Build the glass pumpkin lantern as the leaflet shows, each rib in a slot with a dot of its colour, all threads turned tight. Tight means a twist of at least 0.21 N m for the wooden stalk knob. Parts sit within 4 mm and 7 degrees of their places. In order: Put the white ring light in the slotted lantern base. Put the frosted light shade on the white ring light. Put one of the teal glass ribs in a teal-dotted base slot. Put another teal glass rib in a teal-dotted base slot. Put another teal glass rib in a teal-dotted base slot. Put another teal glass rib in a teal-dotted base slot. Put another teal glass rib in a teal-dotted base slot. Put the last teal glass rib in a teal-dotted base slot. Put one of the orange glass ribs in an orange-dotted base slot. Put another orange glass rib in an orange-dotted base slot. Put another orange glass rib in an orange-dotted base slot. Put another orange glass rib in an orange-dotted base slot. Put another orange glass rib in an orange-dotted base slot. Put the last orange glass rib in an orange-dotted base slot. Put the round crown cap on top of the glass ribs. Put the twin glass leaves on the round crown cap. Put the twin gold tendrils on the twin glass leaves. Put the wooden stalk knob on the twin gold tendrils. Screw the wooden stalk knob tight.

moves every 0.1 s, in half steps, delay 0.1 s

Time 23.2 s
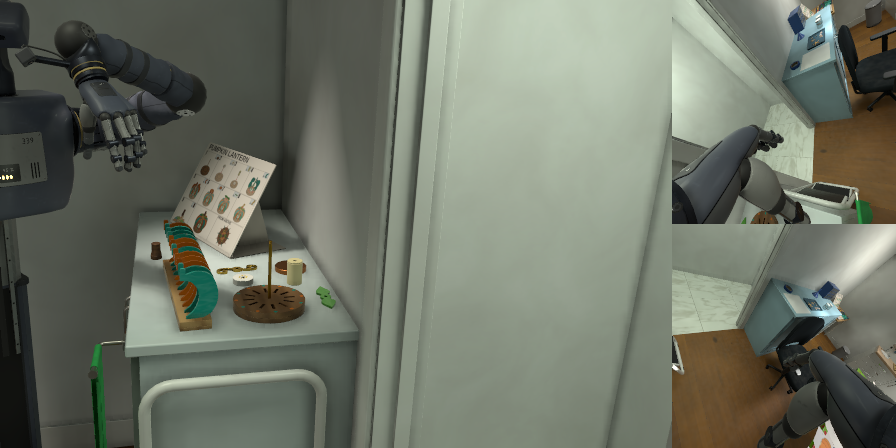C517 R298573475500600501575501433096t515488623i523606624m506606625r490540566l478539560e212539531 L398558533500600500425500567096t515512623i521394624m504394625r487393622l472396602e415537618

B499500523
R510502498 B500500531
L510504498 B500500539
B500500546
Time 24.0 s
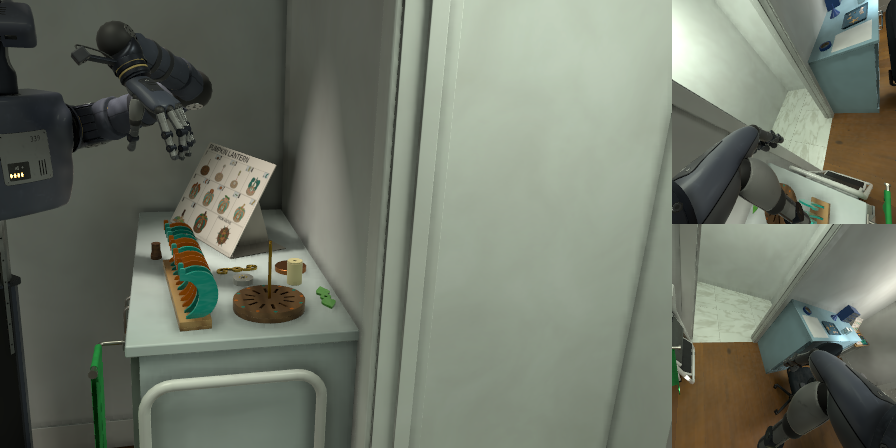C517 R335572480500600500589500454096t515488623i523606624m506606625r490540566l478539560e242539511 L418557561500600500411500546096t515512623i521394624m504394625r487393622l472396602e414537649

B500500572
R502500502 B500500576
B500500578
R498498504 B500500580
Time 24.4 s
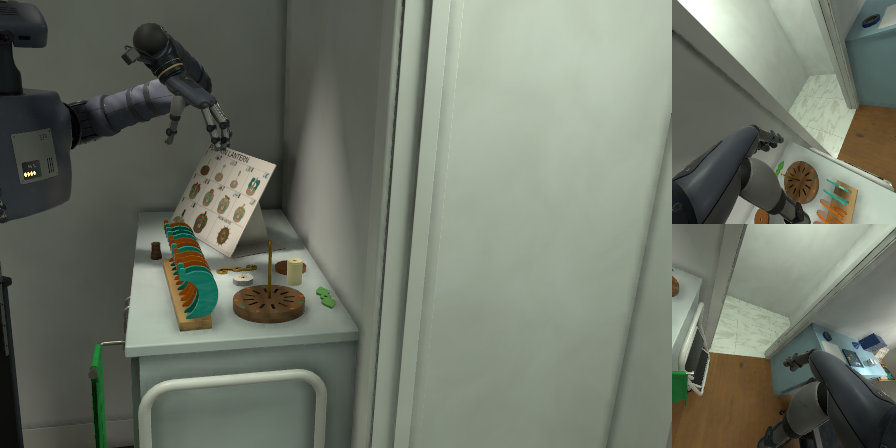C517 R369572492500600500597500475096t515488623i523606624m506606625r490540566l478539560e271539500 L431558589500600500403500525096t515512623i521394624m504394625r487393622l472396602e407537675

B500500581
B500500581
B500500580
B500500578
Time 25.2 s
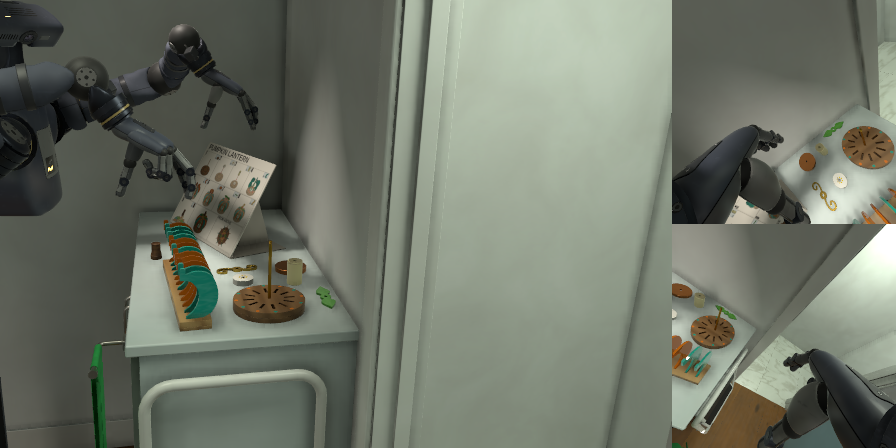C517 R425572540500600500597500523096t515488623i523606624m506606625r490540566l478539560e333539502 L435557655500600500403500477096t515512623i521394624m504394625r487393622l472396602e374537719

R498500498 B500500557
B500500551
B500500543
L498500498 B500500536
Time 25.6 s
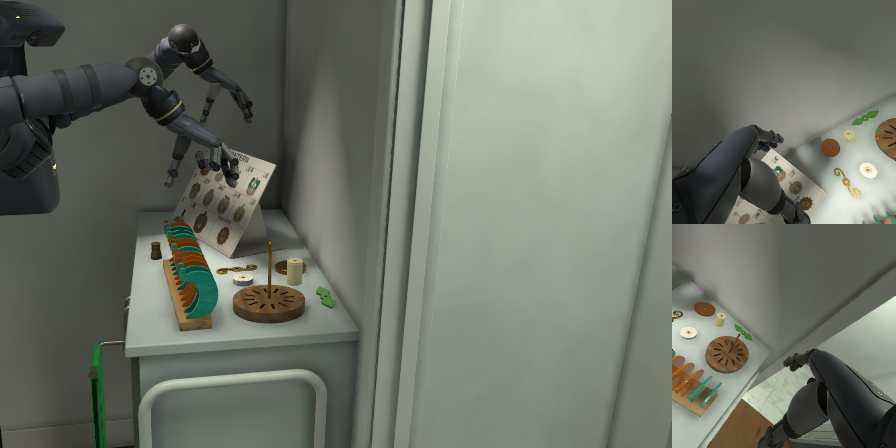C517 R438572562500600500592500539096t515488623i523606624m506606625r490540566l478539560e353539509 L429557677500600500408500461096t515512623i521394624m504394625r487393622l472396602e359537730

B500500528
R500500496 B500500520
B500500512
R498500496 L502500496
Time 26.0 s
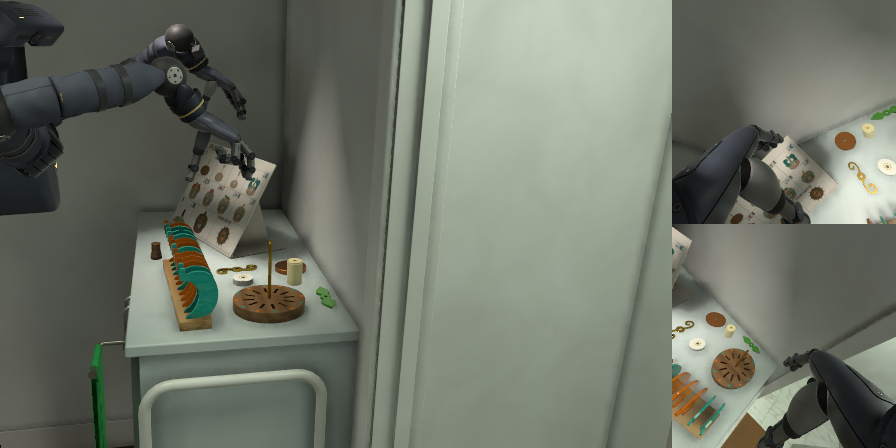C517 R443572573500600500589500546096t515488623i523606624m506606625r490540566l478539560e361539512 L424558687500600500411500454096t515512623i521394624m504394625r487393622l472396602e352537734

hold
hold
hold
hold
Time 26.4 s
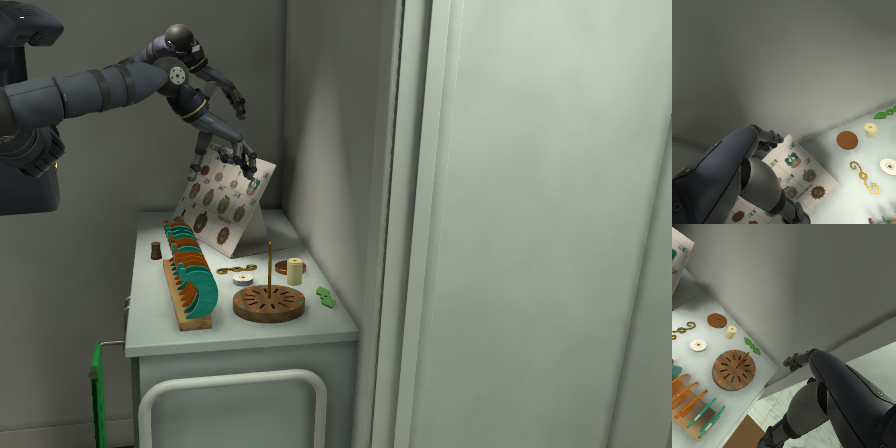C517 R443572573500600500589500546096t515488623i523606624m506606625r490540566l478539560e361539512 L424558687500600500411500454096t515512623i521394624m504394625r487393622l472396602e352537733

hold
R500502502
R502512504502500502500e508512498
R506528510506500504500e518530495
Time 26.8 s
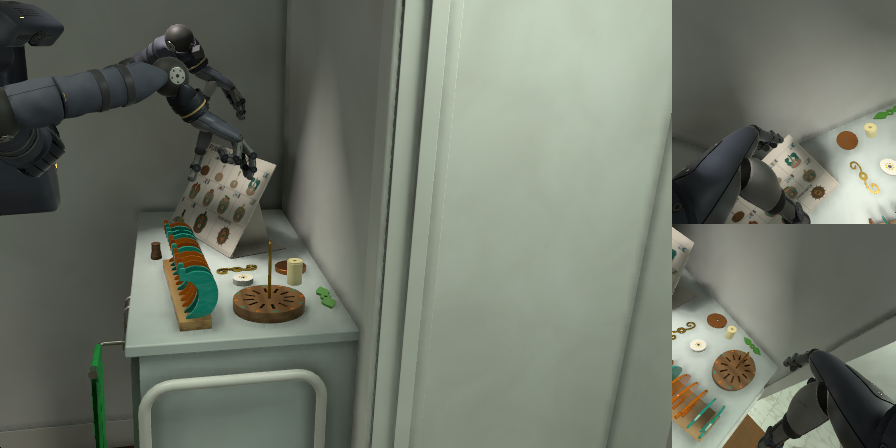C517 R443573573500600500589500546096t515488623i523606624m506606625r490540566l478539560e361540512 L424558687500600500411500454096t515512623i521394624m504394625r487393622l472396602e352537733

R513544521510500506500e532550494
R518556539514498507500e546566498
R519566557514494507500e556572505
R516570577512490507500e567574515
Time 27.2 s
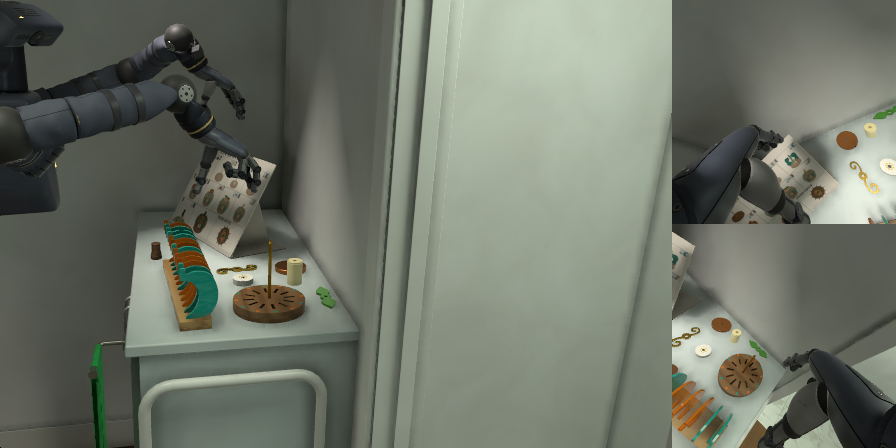C517 R446583580495599509588500547096t515488623i523606624m506606625r490540566l478539560e371553512 L424558687500600500411500454096t515512623i521394624m504394625r487393622l472396602e352537733

R511564596510488508500e575568526
R505556608508486506500
R497548612506484504500e574552544 Le500500500
R493536608504484500500e570538549
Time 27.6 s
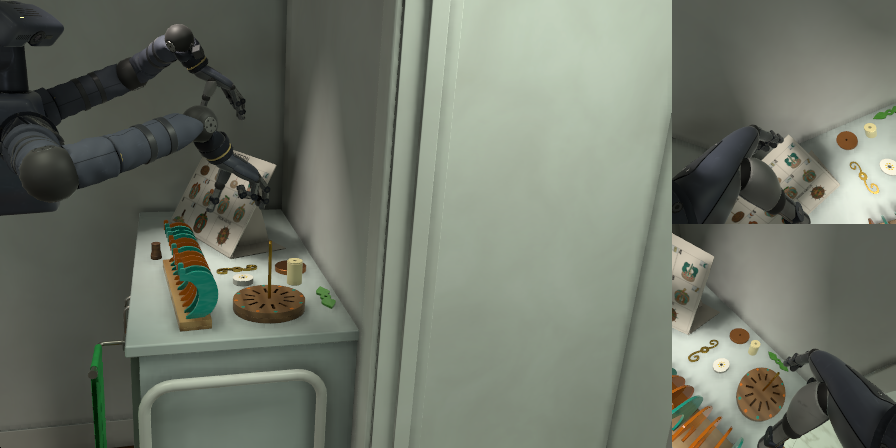C517 R448597602488598516583501556096t515488623i523606624m506606625r490540566l478539560e388567520 L424558687500600500411500454096t515512623i521394624m504394625r487393622l472396602e352537733

R491522597502484498500e560522547
R488518577500486498500e546516540
R490510551500492498500e529508527
R493504524500496498500e513502511
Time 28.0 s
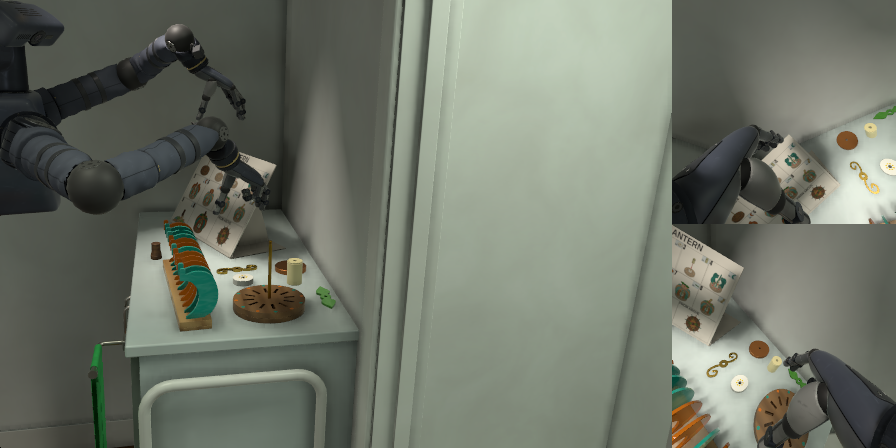C517 R446602622487598515576501565096t515488623i523606624m506606625r490540566l478539560e398571528 L424558687500600500411500454096t515512623i521394624m504394625r487393622l472396602e352537733

R496500506
R498500500
hold
hold
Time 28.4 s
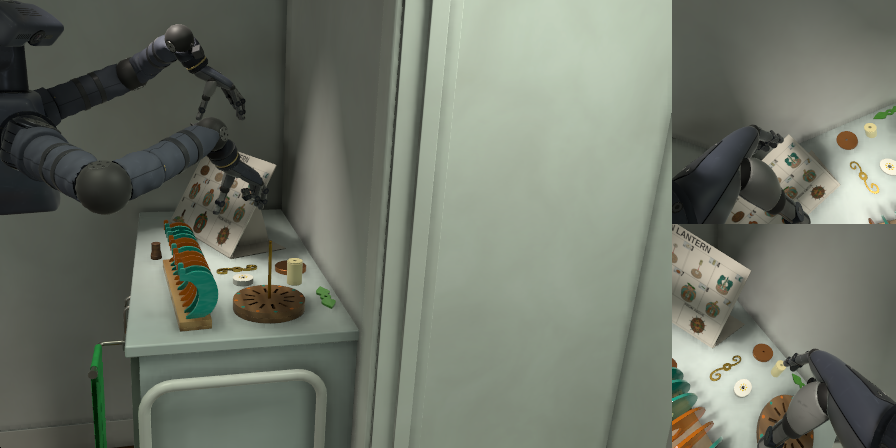C517 R445603623487598515575500566096t515488623i523606624m506606625r490540566l478539560e399571529 L424558687500600500411500454096t515512623i521394624m504394625r487393622l472396602e352537733

R501518514502498502500t500506501i500490501m500493500
R501540528502496504500t500512501i500486501m500488500
R502568544502494504500t500513501i501492500m500488500
R505588556504492504500t500506500i501496500m500495500
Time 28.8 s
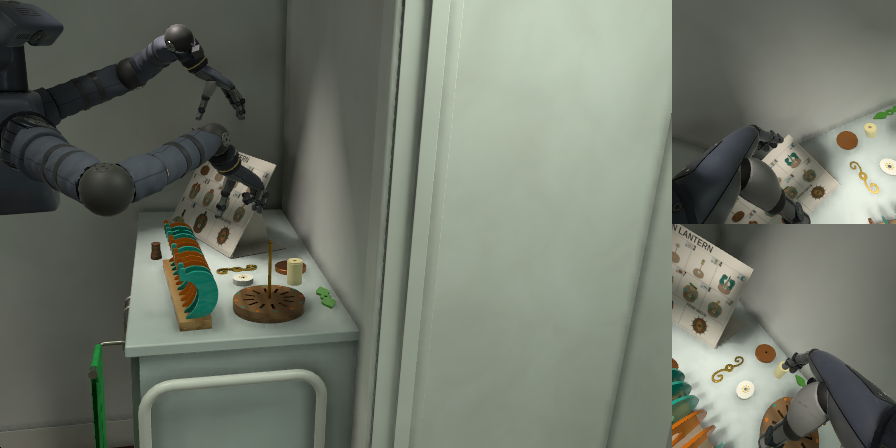C517 R445609628485598515574500567084t515497624i523594625m506597625r490540566l478539560e402574532 L424558687500600500411500454096t515512623i521394624m504394625r487393622l472396602e352537733

R503600562506492504500i500499500
R503602562506492504500t500509501i500493501m500495500r500500499l500501499
R501596554504494504500t500502500i500499500m500497500r500500499l500501500e522540543
R500586540504496502500t500508500i500497500m500497500l500500499
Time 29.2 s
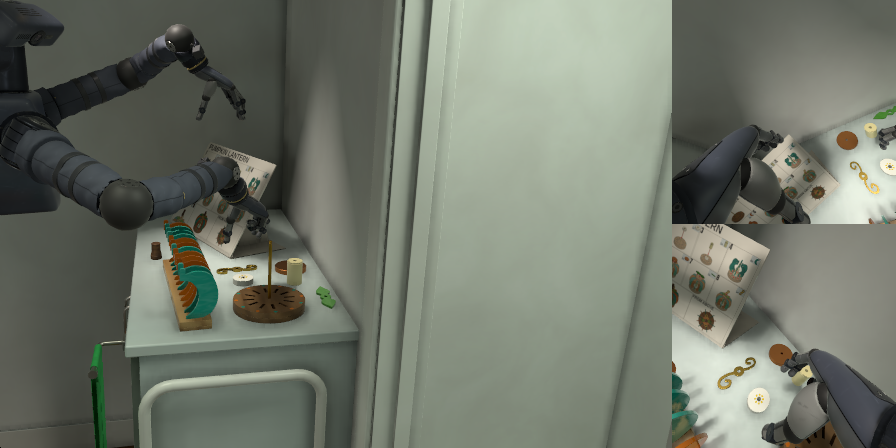C517 R446631641480596518569501572071t515505625i524589626m506592625r490540566l478539559e407584542 L425558687500600500411500454096t515512623i521394624m504394625r487393622l472396602e352537733

R501566522502498500500t500497500i500502500m500501500r500500501l501500500
R500546506t500497500
R500522498i500502500
hold
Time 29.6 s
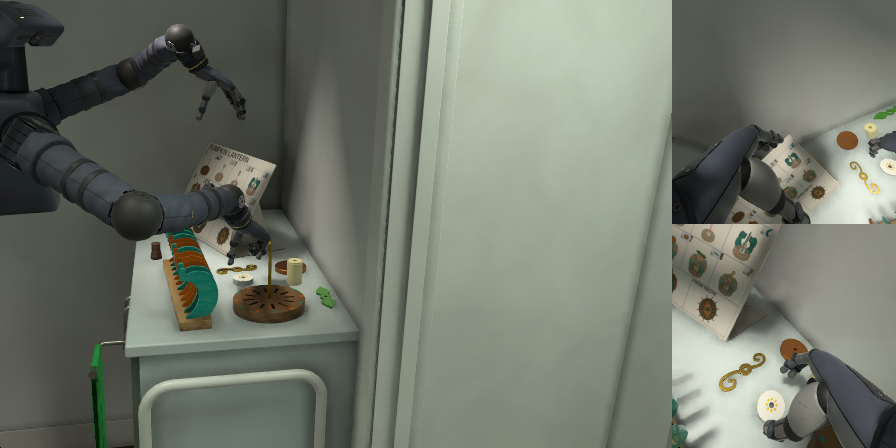C517 R446644645479596519568500573073t515504625i524591626m506592625r490540566l479539559e408589545 L424558687500600500411500454096t515512623i521394624m504394625r487393622l472396602e352537733

R500500500
hold
hold
hold
R498514500i500501500m500499500
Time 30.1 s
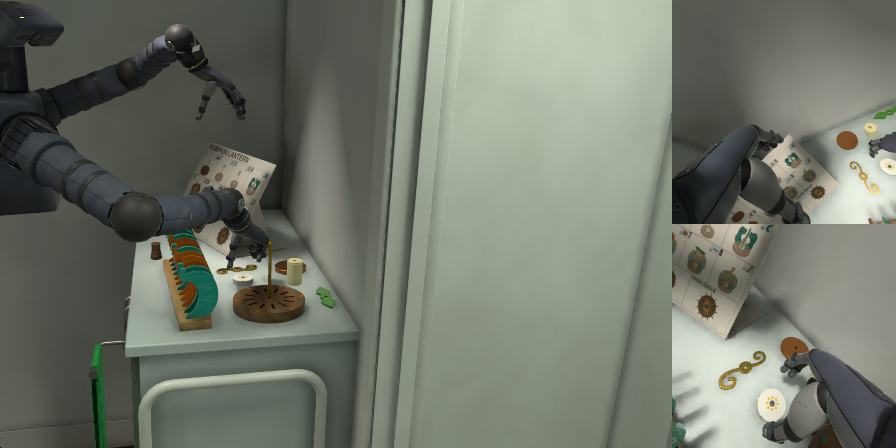C517 R446644645480596519568500573074t515503625i524591626m506592625r490540566l479539559e408589545 L424558687500600500411500454096t515512623i521394624m504394625r487393622l472396602e352537733

R498530502t500512500i499495500m500494499r500500498l500500499
R498538502500498500500t500502500i500498500m500497500r500500499l500500501
R500540500t500511500i500495500m500494500l500500499
R500538500t500496500i500500499m500501501r500500501l500500501
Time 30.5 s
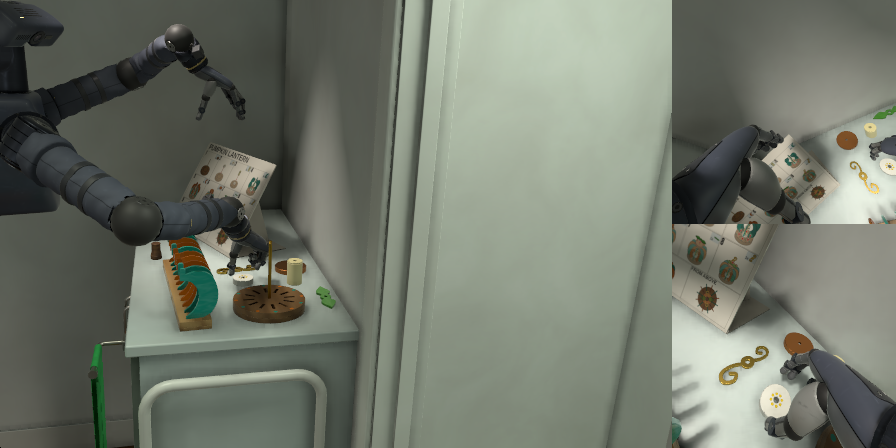C517 R446652645479596518568500574063t515509625i524588626m506587625r490540565l479539559e407592546 L424558687500600500411500454096t515512623i521394624m504394625r487393622l472396602e352537733

R500534500m500501500
R498520500i500501500
hold
hold
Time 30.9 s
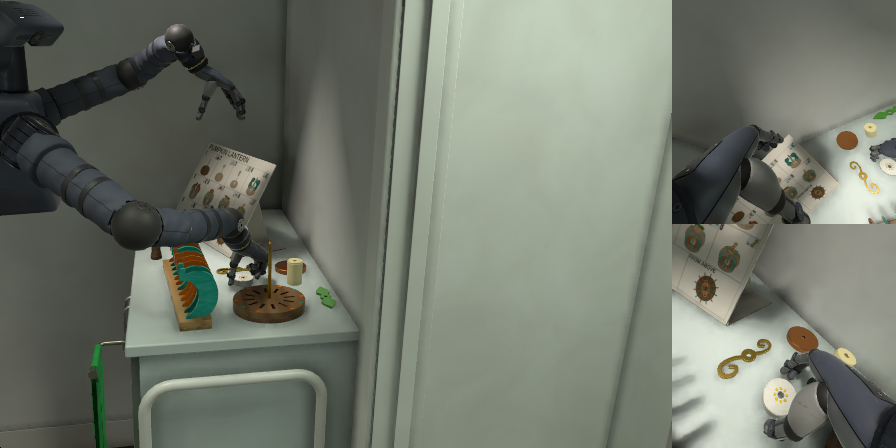C517 R446656646480596519568500574067t515506625i524588625m506588625r490540566l479539560e407594547 L424558687500600500411500454096t515512623i521394624m504394625r487393622l472396602e352537733

Rm500501500
Rt500502500i500496500m500496501
Rt500509500i500488500m500488501
Ri500488500
Rt500509500i500495500m500493500
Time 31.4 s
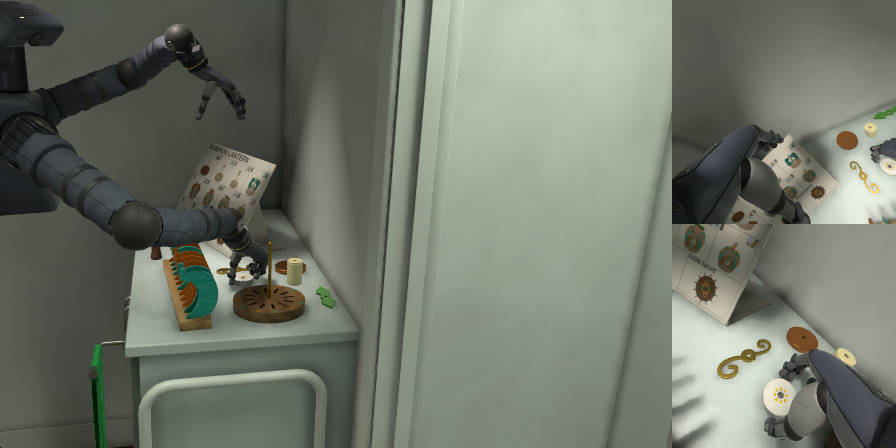C517 R446656646480596519568500574052t515512625i524578626m506580626r490540566l479539560e407594547 L424558687500600500411500454096t515512623i521394624m504394625r487393622l472396602e352537733

Rt500498500i500499500
Rt500502499i500497499m500497499r500500499l500500499
Rt501508499i500494499m500494499r500500497l500500497
Rt501514498i499491499m500492498
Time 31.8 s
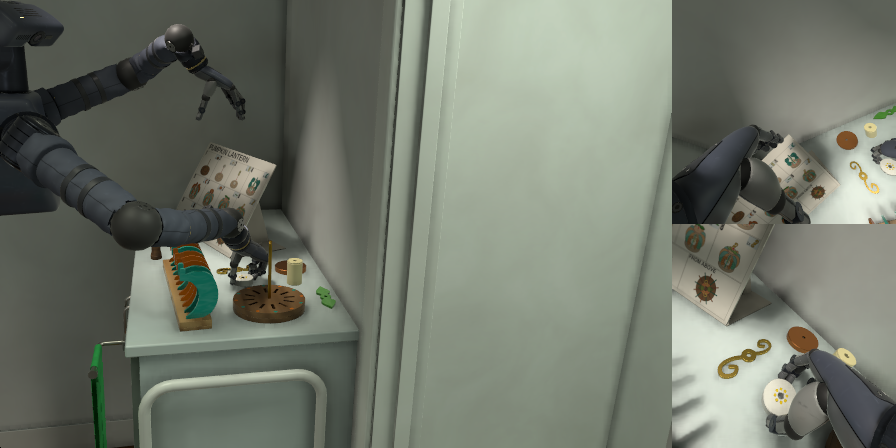C517 R446656646480596519568500574047t515514624i524576625m506576625r490540565l479539559e407594547 L424558687500600500411500454096t515512623i521394624m504394625r487393622l472396602e352537733

Rr500500497l501500497
Rt501514498i499490499m499493499r500500497l501501498
R500500500r500500497l501501498
R500496500r500500497l500500498
